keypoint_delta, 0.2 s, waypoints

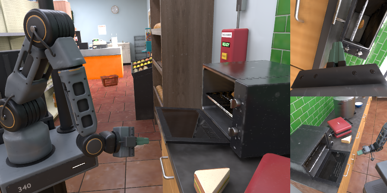R -25 365 663, 82 28 50, 2 -89 46, 0. Camera 1326, -1 29 96, 100 5 0

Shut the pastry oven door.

R497526513515482484518471479
